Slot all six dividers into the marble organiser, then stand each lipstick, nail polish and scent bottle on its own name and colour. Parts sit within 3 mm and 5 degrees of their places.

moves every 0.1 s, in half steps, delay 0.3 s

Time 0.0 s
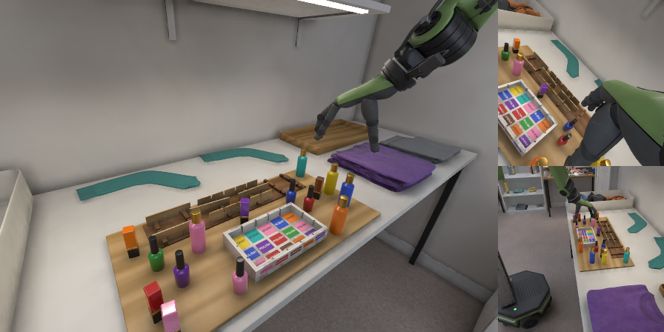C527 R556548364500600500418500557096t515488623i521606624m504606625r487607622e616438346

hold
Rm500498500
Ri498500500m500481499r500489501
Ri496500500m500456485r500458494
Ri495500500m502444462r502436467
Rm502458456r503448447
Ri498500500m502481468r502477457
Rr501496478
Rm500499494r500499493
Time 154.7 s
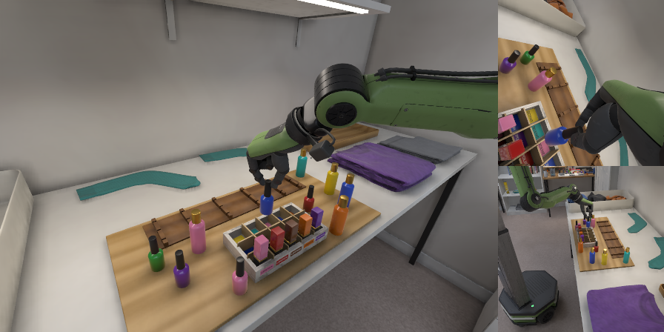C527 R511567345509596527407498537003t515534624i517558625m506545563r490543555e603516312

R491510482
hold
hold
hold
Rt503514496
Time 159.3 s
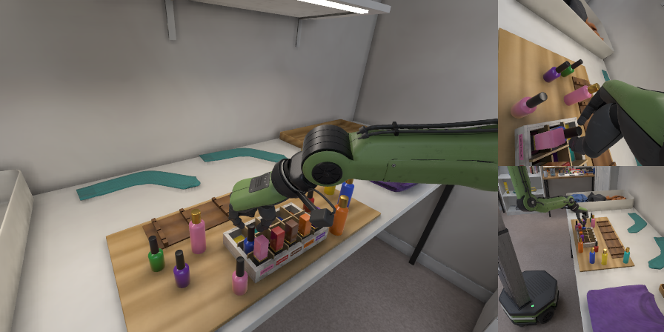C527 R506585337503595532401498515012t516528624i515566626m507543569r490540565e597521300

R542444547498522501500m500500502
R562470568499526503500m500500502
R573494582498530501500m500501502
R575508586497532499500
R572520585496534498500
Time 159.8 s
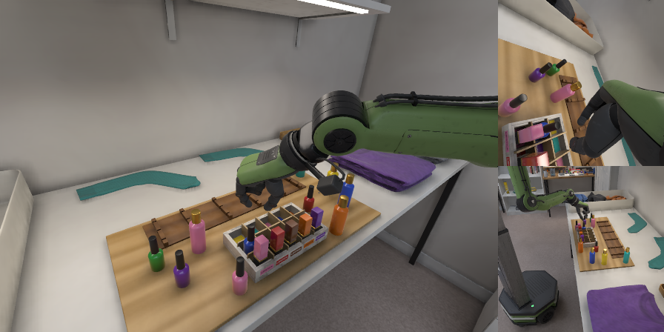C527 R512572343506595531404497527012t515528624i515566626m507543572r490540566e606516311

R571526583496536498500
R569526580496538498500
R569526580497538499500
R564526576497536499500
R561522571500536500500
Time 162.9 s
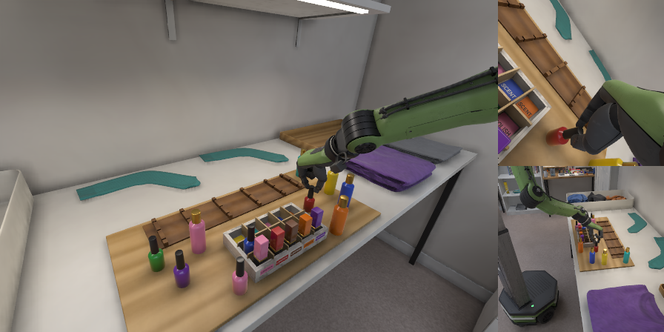C527 R548588381520596519430500572004t515532625i516559627m507544574r490540566e613503328

R499490498500502500500t501514495m500500497
R498474497500506500500m500500497r500500497
R498460489503500501500t502514496m500500497r500500497
R499458479503484501500m500500497
R500454469504468502500m500500497r500500497
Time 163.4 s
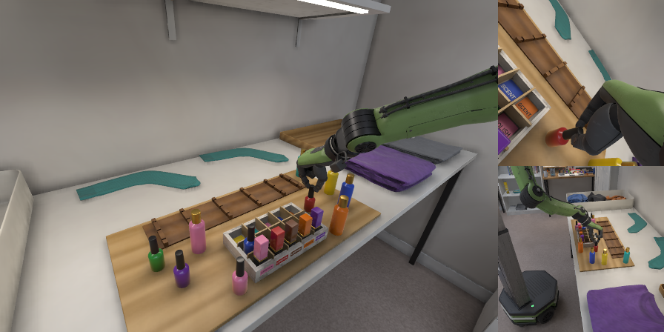C527 R548586381520596519432500573003t515533624i516557625m507544571r490540563e614502329

R499450459503462501500
R495446449503460501500m500500497r500501497
R491446442500462500500
R492448437497462499500m500500497r500501498
R490450433496462500500
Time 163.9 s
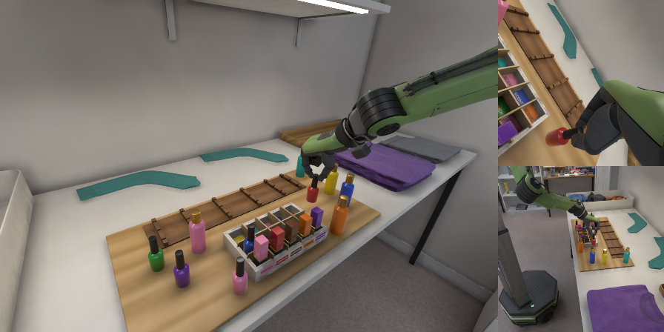C527 R547573373513596526416497554003t515533624i516557625m507544567r490540559e623490335

R492460440495468499500
R494474452496476498500m500501498r500501499
R499488471497484499500
R499494487
hold
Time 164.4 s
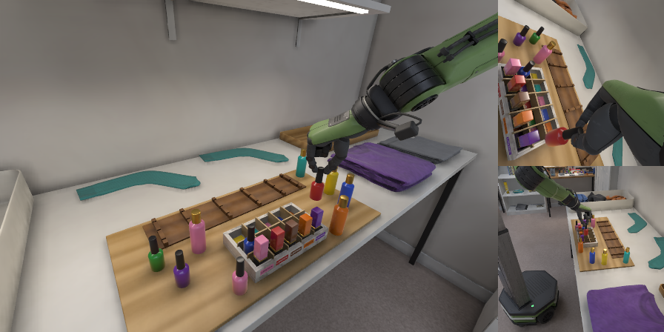C527 R544563359506596527404499527003t515533624i516557625m507544564r490542557e626475344

hold
hold
B500500505
B500500519
B500500538
B500500551
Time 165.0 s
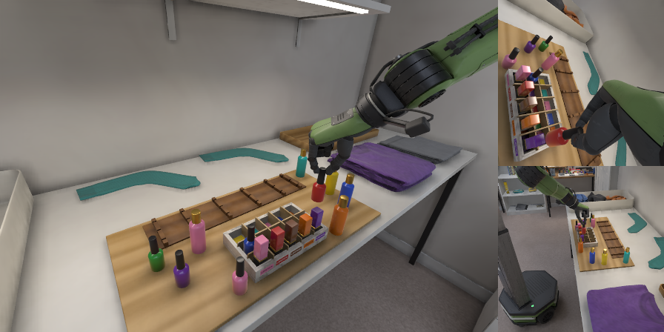C527 R544562357505596526403499524003t515533624i516557625m507545562r490542556e625474345

R496500498 B500500553
B500500544
B500500526
hold
R504500502
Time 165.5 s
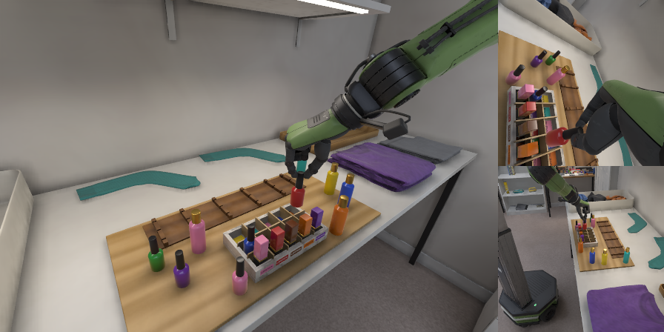C527 R526562349501596526400499510003t515533624i516557625m507545562r490542556e608474349

hold
hold
hold
Rt503514496r499501500
hold
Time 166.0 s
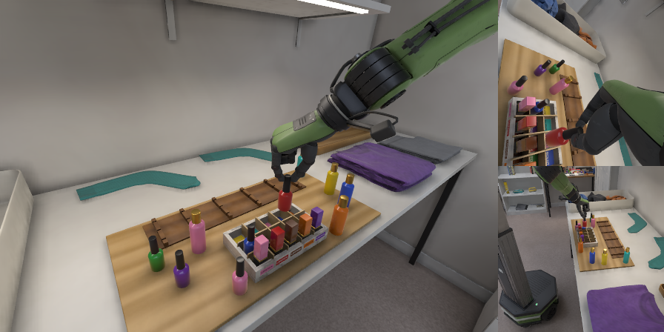C527 R523562348501596526400499507003t515533624i516557625m507545562r490542556e606474350

hold
R500492500502504499500
R497490499502510499500
R497508499503516501500
R498532501503522501500
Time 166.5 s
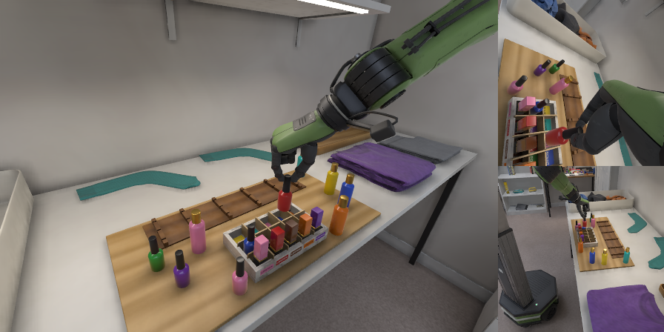C527 R523562348501596527400499507003t515533624i516557625m507545562r489543556e606473350

R498548501502524499500
R496550500499522498500
R496548500499510498500
R496544500
R498540501500496500500
